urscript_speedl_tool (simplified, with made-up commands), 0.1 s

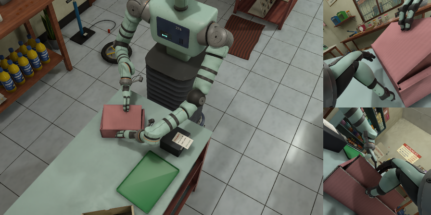R -158 1270 937, -1 86 -51, -2 -51 -86, 54, tips 12 6 104, 18 72 105, 3 73 105. L -146 1327 800, -14 90 40, 99 15 1, 81, tips 13 19 99, 18 -98 99, 3 -98 100. Base. Camera 2180, 1 80 59, 100 -2 0

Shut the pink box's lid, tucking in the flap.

right: speedl(in_tool([-0.004, -0.021, 0.005, 0.60, -0.03, -0.01]), a=5)
right: rq_move(57)
right: set_thumb([0.000, 0.000, 0.000])
right: set_index([0.000, 0.000, 0.000])
right: set_middle([0.000, 0.000, 0.000])
left: speedl(in_tool([0.000, 0.000, 0.000, 0.00, 0.00, 0.00]), a=5)
left: rq_move(0)
left: set_thumb([0.000, 0.000, 0.000])
left: set_index([0.000, 0.000, 0.000])
left: set_middle([0.000, 0.000, 0.000])
set_base([0.000, 0.000, 0.00])
